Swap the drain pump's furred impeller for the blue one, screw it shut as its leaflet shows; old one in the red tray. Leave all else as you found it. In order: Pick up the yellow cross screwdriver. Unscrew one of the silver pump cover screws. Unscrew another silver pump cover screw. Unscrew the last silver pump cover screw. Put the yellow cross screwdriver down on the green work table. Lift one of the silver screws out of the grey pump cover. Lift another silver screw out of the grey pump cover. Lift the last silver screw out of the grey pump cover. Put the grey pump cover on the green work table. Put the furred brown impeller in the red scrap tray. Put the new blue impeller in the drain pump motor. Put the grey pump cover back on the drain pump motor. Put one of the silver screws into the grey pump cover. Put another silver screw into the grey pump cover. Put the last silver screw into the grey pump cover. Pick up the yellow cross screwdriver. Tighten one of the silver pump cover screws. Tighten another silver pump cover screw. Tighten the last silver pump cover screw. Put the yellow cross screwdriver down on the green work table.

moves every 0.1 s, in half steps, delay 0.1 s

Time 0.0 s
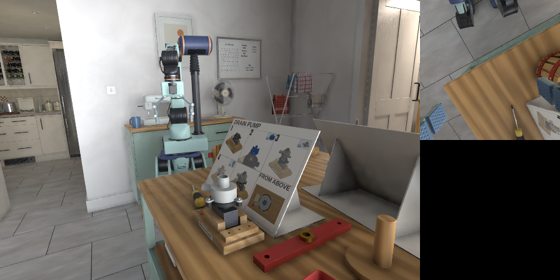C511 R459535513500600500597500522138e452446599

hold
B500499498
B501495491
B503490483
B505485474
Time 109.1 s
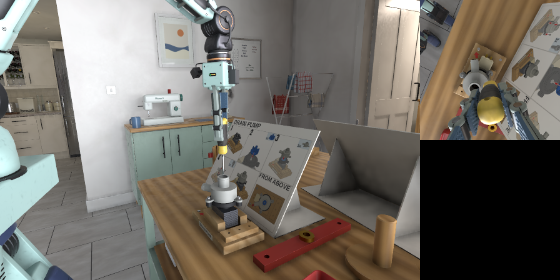C511 R508530409500600501526499597030e441426363

R502502496500382500500
R502502496500382500500
R502502496500380500500
R504502496500380500500
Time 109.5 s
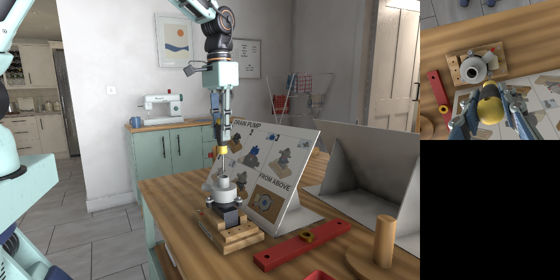C511 R508530408500600500442500581030e444427357

R504502498500378500500e522518468
R504502498500380500500
R504502498500382500500
R504502500500380500500
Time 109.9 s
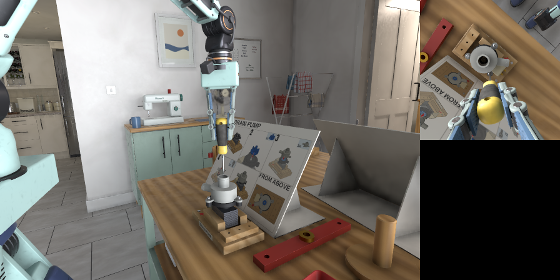C511 R508530408500600500400500504030e449431351

R504502502500380500500
R504502502500380500500e526526470
R504502502500380500500
R504502502502382500500
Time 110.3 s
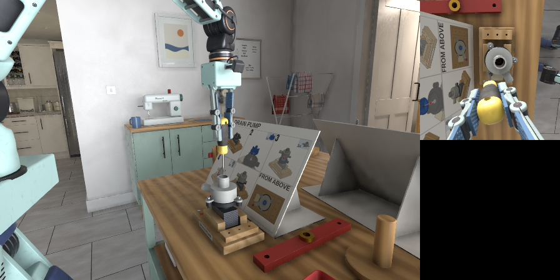C511 R509530408500600499435500424030e454435346

R502502502502382500500
R500502502500380500500e526534474
R500502504500380500500
R500502502500386502500
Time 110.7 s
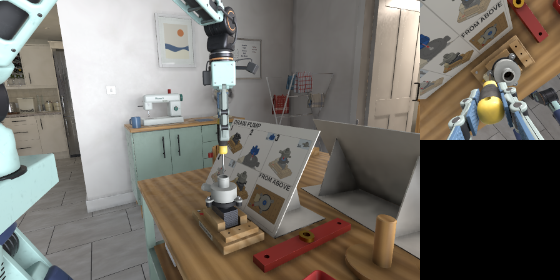C511 R509530409501600500517500401030e459441340

R500502500500430502500
R500502500500476500500
hold
hold
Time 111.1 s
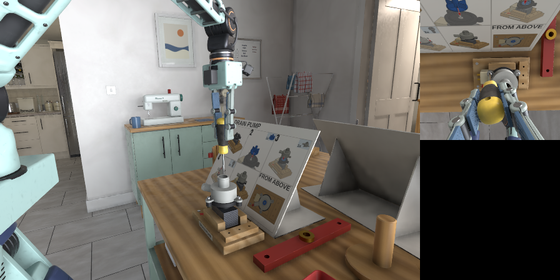C511 R509530410500600500566500425030e462446337

R500496500
R500490500500510500500
R500488498500550500500
R500494498498594500500
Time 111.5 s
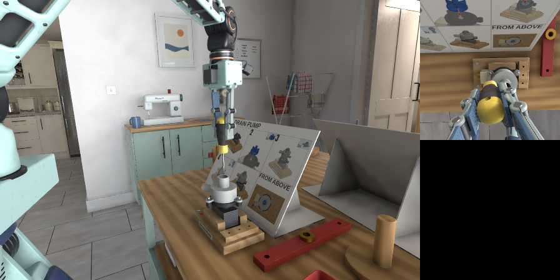C511 R509529409500600500564500423030e461445338

R500498498500616500500e478470520
R500498498500618498500
R498498494500618498500
R496498498500620500500
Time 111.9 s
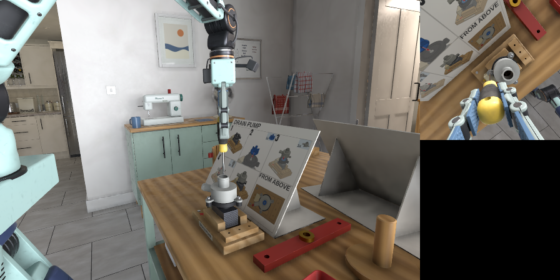C511 R510528409500600500491500400030e457439342

R498500498500620500500e480478524
R498500498500622500500
R496498498500618500500
R496498502500618500500
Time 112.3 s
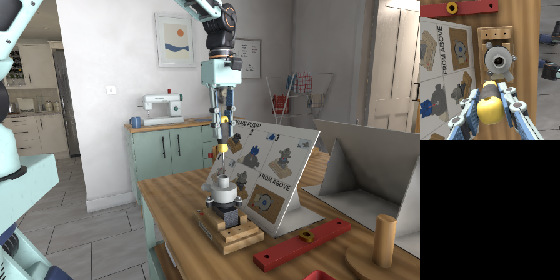C511 R509528408500600500416500446030e451433347

R496500502498620500500
R496500500498620500500
R496498500500618500500e484486522
R498498502500620500500
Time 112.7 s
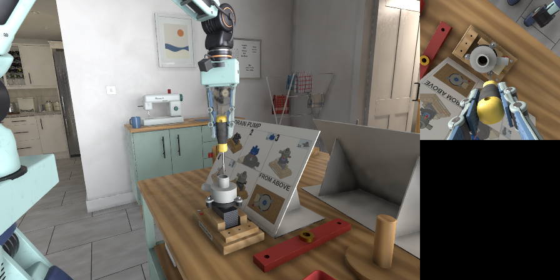C511 R508528408500600500405500531030e446429354

R500500504500620500500
R500500504500618500500
R498498502500622500500
R500498502500620500500
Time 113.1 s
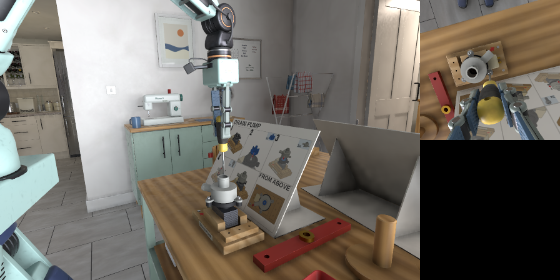C511 R508528409500600500465500594030e443426359

R502500504500620498500
R502500504500620498500e490498520
R500500502500620500500
R502498500500620500500
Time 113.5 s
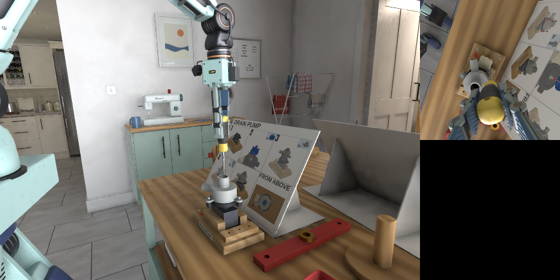C511 R508528409500600500551500586030e440425364

R502498502500620500500
R504500500500620500500
R504500498500620500500
R504500498500620500500
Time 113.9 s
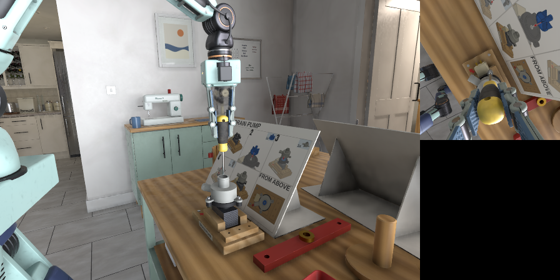C511 R509528409500600500599500513030e438425369

R502500498500618500500
R502504498498612500500
R502508498498570500500e500502508
R500510500500516500500
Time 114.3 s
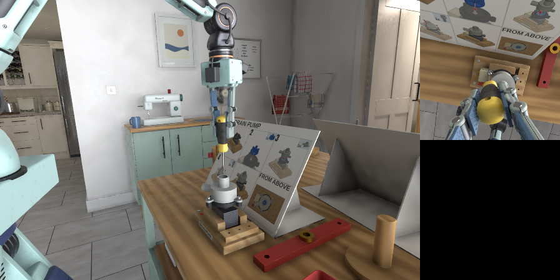C511 R509529408500600500574500432030e436425374

R500506500500454500500
R498502502500406500500
R498502502500384500500
R496502500500380500500
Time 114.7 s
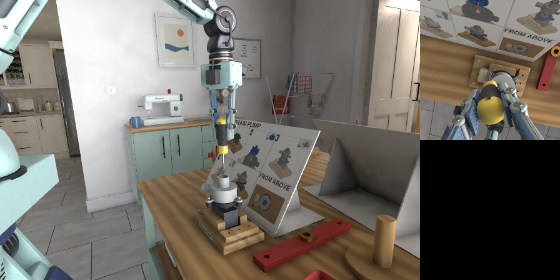C511 R509530409500600500588500453030e437425373

R496502500500380500500
R498502500500380500500
R498502498500380500500e514504474
R498502498500378500500
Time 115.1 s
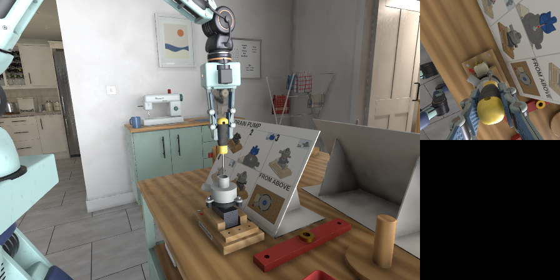C511 R508530409500600500592500538030e439425368

R498502498500380500500
R500502498500382500500
R500502496500380500500
R500502496500380500500e516506470
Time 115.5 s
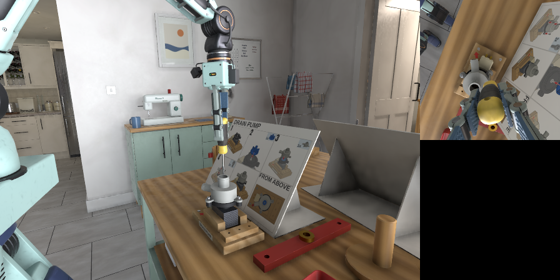C511 R508530409500600500527500596030e441426363

R500502496500382500500
R502502496500382500500
R502502498500380500500
R502502498500380500500
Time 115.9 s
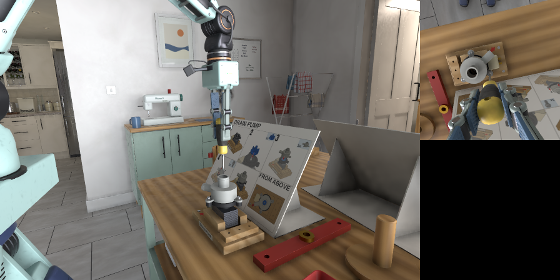C511 R508530408500600500442500581030e445427357

R504502498500380500500e522518470
R504502498500386500500
R504500500500428500500
hold
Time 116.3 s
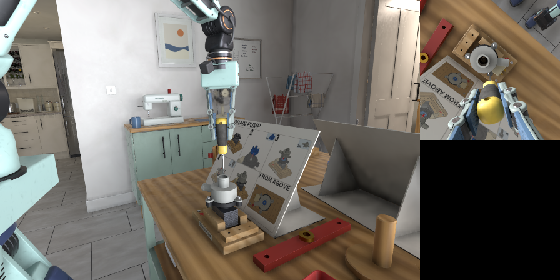C511 R508530408500600500400500506030e449431351

R500500500
hold
hold
hold
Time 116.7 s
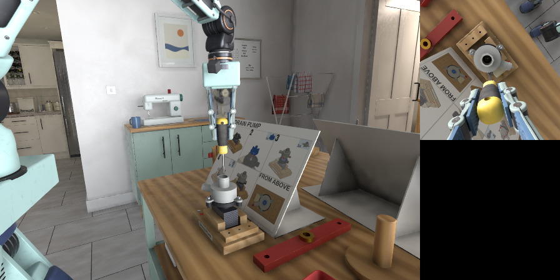C511 R508530408500600500400500496030e449431350

R500502500
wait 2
R496468510498516500500
R488440522494536500500
R478456542490564500500
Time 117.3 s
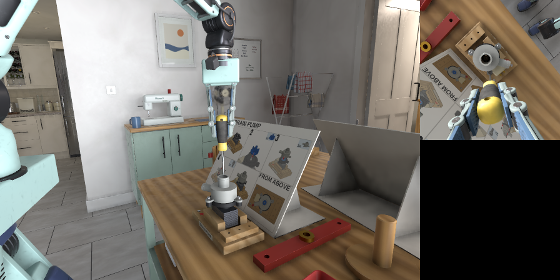C511 R508525409500600499400500504030e448430351

R471498558486588504500
R471522564486598508500
R469526564488598508500e525532562
R469524562490600510500
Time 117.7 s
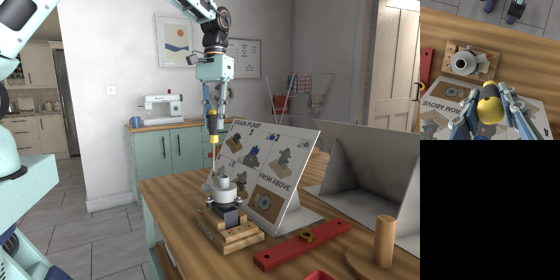C511 R502525421493599491423500563030e448431364

R469524560492602512500
R469524560496600514500
R469524560498600514500
R469524560500600514500
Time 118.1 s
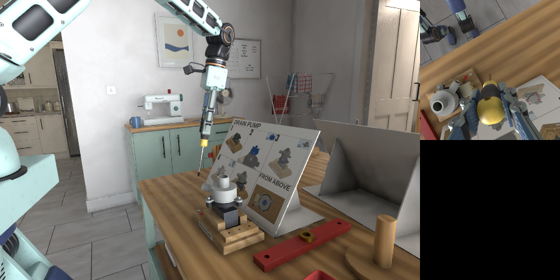C511 R496530434478598497487500599030e452438375

R469526560504598514500
R467524560508600514500
R467524558510600514500e480474484
R467530558512602512500e470466484
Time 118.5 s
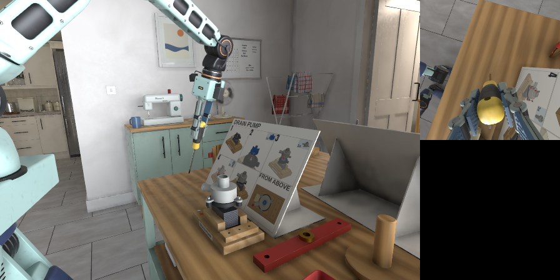C511 R489536447473594519558500582030e451438377

R467540556512598508500e464466492
R473562546510580504500
R482584530508556502508
R494588502504530502500
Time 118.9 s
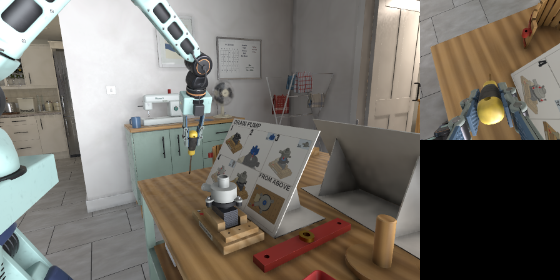C511 R483547458488591540595500530030e446432376

R502576478
R510558460
R513546454498500498500
R511546454496500498506
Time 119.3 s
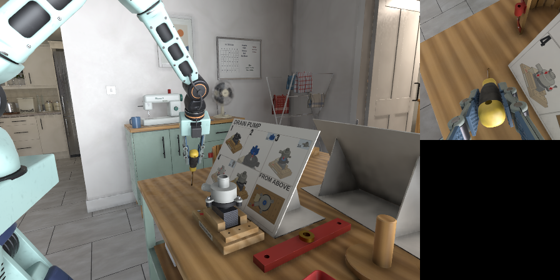C511 R484562453491590542598500522031e451437376

R510548456
R508550458496500500500
R508554464
R508558470496500498500
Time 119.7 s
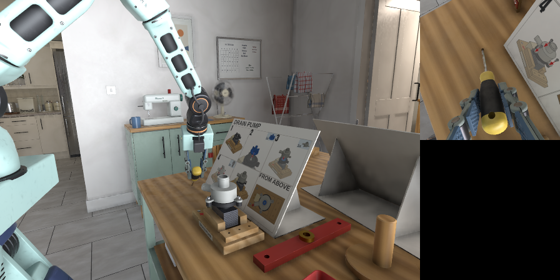C511 R486572444491591541598500522031e456441372

R506558472496500498500
R506560476496500498500
R504558482496500500500
R502540490
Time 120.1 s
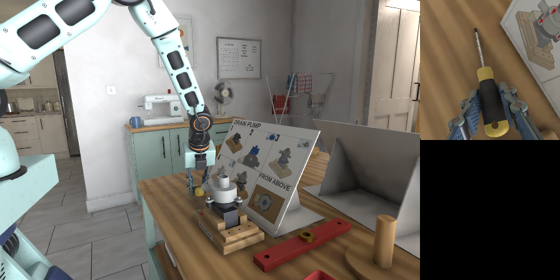C511 R487585438491592539598500522031e462448372

R500522498
R500508500
hold
hold
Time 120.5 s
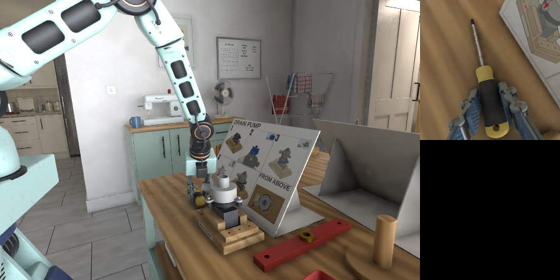C511 R487590438491592538598500522031e465452372

R500500500500500500513
hold
hold
hold
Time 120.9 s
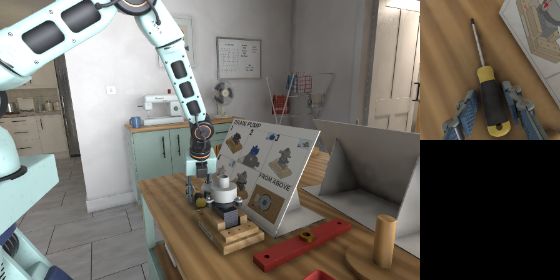C511 R487590438491592538598500522044e465452372

hold
hold
R500470500
R500438500e472454490
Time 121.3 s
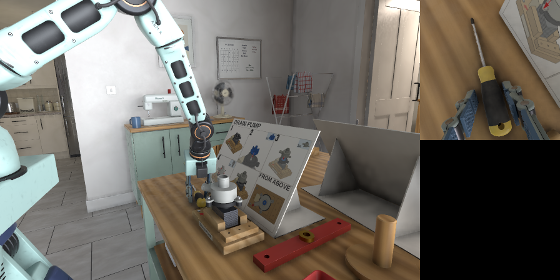C511 R487589438491592538598500522044e465452372

R500408500e456438486
R498396500e446432485
R500388500e440432483
R504388494498498500473e442440483
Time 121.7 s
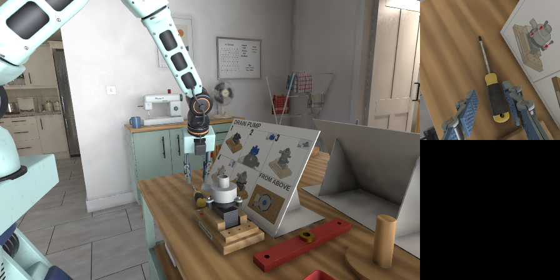C511 R487569438492592538598500522044e456440370

R518404474494488500500
R535422452488478498500
R547454435484470496500
R551480427484466494500
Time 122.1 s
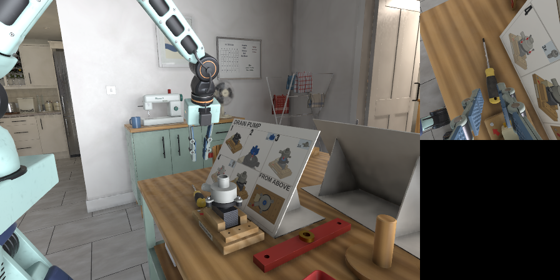C511 R492550431490594532595499532020e446430366

R553498423484464494500
R553500423482464492500
R551500425484466490500
R551500425484466488500
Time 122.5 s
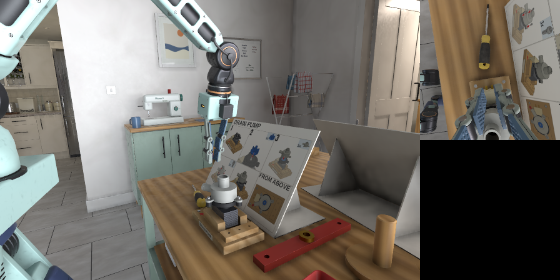C511 R503548414489598517583500556017e448431364

R553500423486466488500
R551500423486466486500
R549510423486466486500e508504480
R545524428488468486500
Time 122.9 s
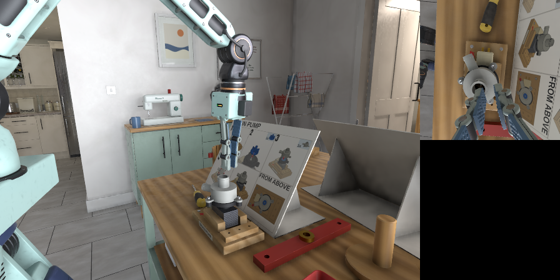C511 R513548397495600505566500575017e450432362

R531546454492480490500
R512556482496492496500
R502540498
hold
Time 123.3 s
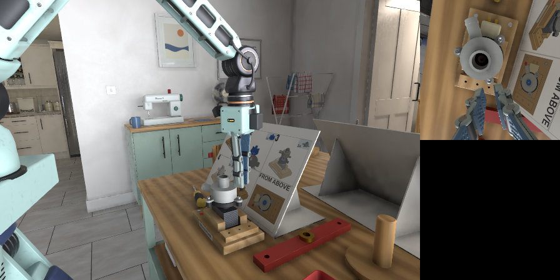C511 R518558389499600500556500583017e454436360

hold
hold
R500524502
R498546502
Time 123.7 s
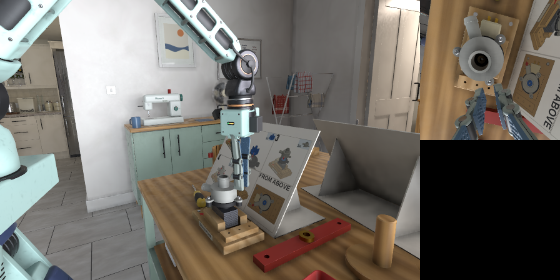C511 R519559389500600500556500583017e454436360

R498544500
R500524500
R498510500
hold
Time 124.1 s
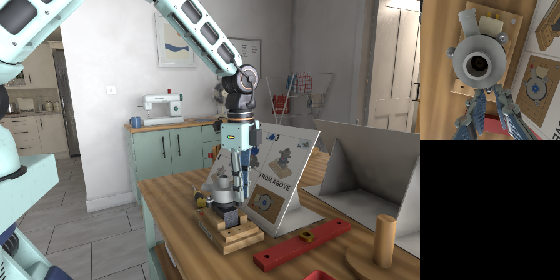C511 R518567389500600500556500583017e458440361

R500500500
hold
R500500500500498500483
hold
R500500500500500500500
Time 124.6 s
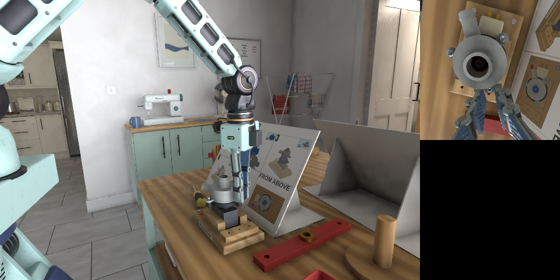C511 R518567389500600500555500583015e458440361

hold
hold
hold
hold
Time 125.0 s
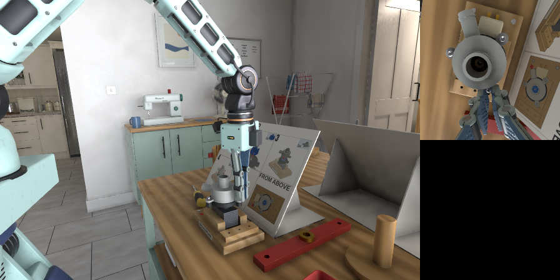C511 R518567389500600500555500583008e458440361

hold
R500470498
R502444494
R520450476
R536486456
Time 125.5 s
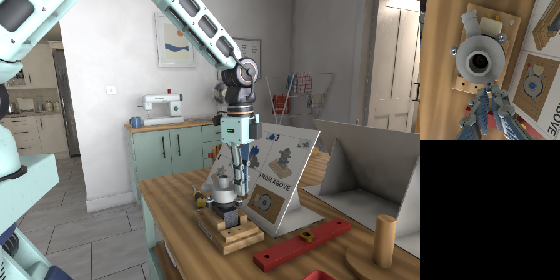C511 R518561389500600500555500583007e455437360

R530544462
R512588486
R504596500e538546504
R502574500e528538502
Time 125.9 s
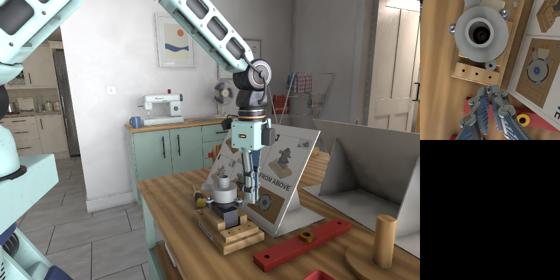C511 R524568382499600500556500583008e460443358

R500542498
hold
hold
hold
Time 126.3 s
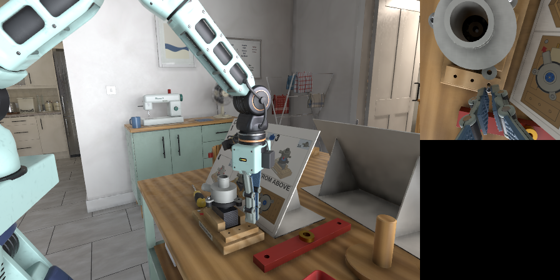C511 R524578382500600500555500583007e464448358

R500508500
R498514500
R500516500
R500512500
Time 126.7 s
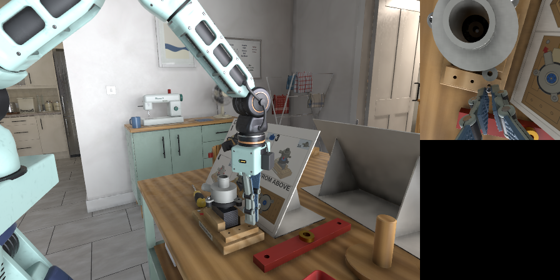C511 R524579382500600500555500583007e465449359

R500506500
hold
hold
R500506500
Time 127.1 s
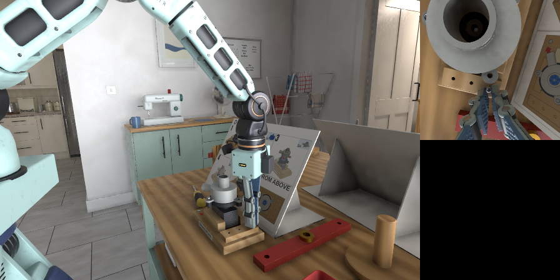C511 R524581382500600500555500583007e465450359

R500510500
R500508500
hold
hold
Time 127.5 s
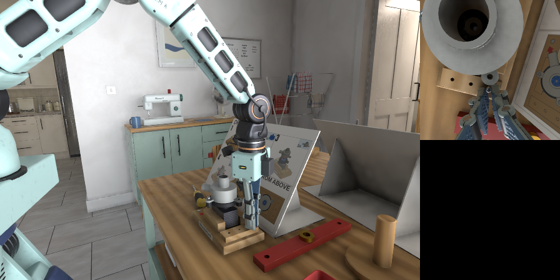C511 R524582382500600500555500583007e466451359

R500500500500500500510
hold
hold
hold
hold
